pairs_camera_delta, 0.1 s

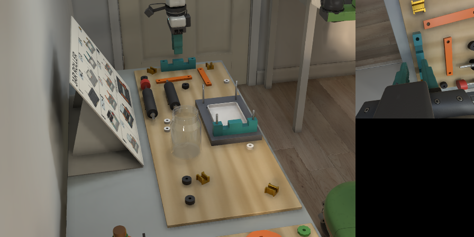R -1 -238 1709, 4 85 53, 16 52 -84, 29. Base. Camera 796, -3 -84 -54

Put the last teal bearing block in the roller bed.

position x=-1 y=+2 z=+3 rotation rx=+0.2 ry=+0.2 rz=+0.4 | base forward=+0 left=+0 turn_left=+0.0
